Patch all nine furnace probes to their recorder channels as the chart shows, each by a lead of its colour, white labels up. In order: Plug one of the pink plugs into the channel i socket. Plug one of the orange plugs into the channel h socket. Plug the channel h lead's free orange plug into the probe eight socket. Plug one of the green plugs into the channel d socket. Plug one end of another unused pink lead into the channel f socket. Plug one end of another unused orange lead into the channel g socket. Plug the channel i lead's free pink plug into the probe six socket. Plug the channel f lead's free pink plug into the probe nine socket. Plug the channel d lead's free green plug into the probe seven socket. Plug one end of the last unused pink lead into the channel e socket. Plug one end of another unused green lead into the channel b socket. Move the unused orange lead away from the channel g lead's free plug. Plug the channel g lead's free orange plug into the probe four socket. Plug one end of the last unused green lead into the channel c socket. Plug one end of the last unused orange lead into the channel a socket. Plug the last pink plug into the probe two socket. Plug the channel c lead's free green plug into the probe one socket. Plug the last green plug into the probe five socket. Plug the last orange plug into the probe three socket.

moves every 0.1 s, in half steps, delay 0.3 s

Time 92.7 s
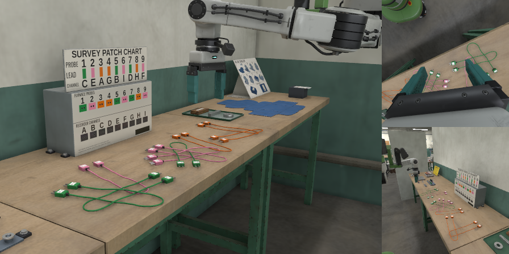C514 R515545509500600500428500430094e590496476

hold
B502501502
B508503508
B516507515
B524510522
B530513527
B534515532
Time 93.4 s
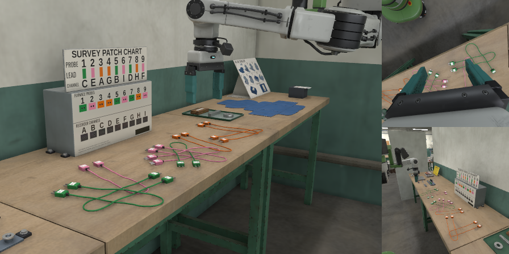C514 R511545506500600500430500429094e587496475

B537517535
B538517537
B538517536
B536516534
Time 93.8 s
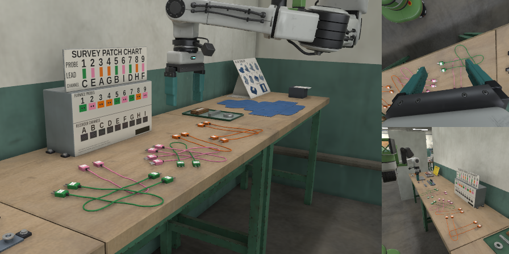C514 R496545494500600500437500422094e575496471

B532514530
B527512525
B520509519
B513505512
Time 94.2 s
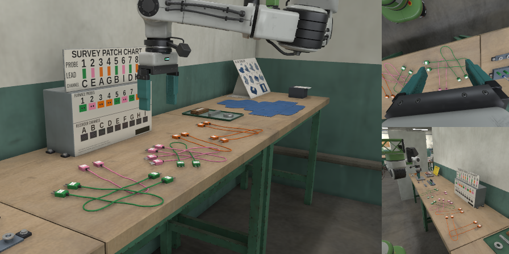C514 R481545480500600500445500416094e562496464

hold
hold
hold
hold
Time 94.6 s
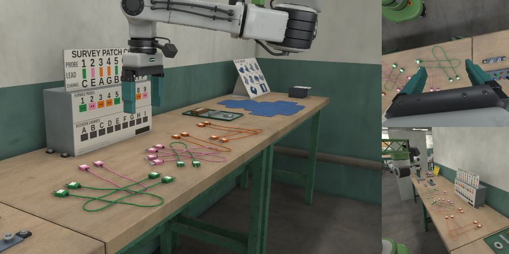C514 R476545474500600500449500414094e557496462

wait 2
E497501
E478504
E449509
E420514
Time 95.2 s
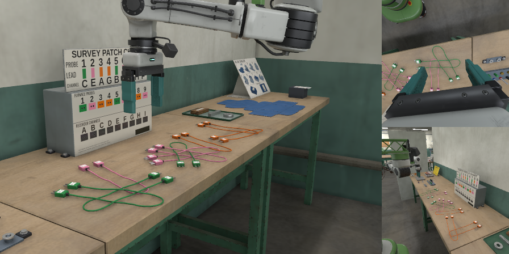C514 R476545474500600500448500414094e557496462

E405517
E412516
E439511
hold
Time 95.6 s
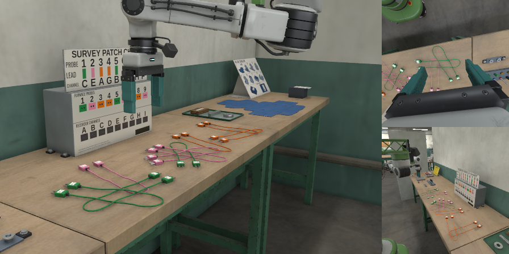C514 R476545474500600500448500414094e557496462

hold
hold
hold
hold
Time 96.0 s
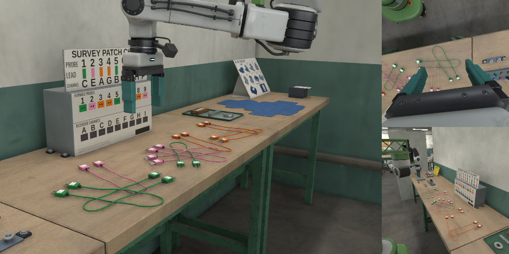C514 R476545474500600500448500414094e557496462

hold
R501510528501500502460
R503522561504498505460
R504534590504498507460
R504540605505496509500e495534504
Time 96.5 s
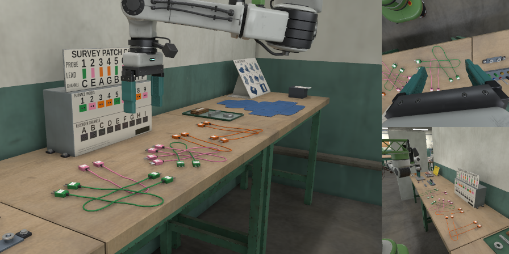C514 R476546476500600500449500414094e557497462

R503544616508496512460
R505544618509496513467
R505544618507496515500
R503544619507496515500e478548517
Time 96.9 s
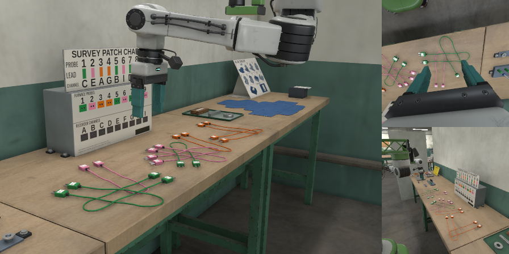C514 R477553495494600503450500413071e557502462

R500544619509496516500e473546521
R499544618510494515500e469548525
R497544619509494516500e461550531
R495544619509494516500e455550537
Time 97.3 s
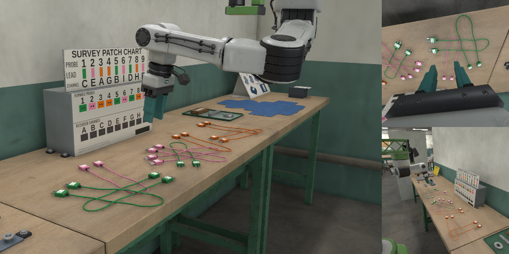C514 R477562520483598508453499412042e553513465

R489542618509496516500
R487542620509496516500
R490542623507494518500
R496544623507494518500
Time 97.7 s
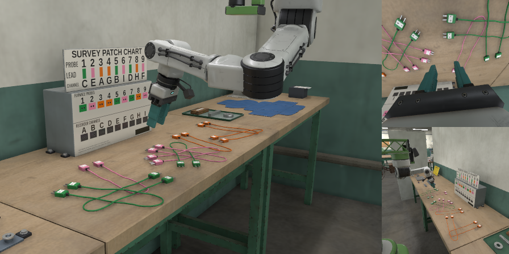C514 R476573548470594514457500410042e542526474

R504544621507496518500
R514542620507496515500
R519542619506496513500e462554581
R519542616506496513500e464550584
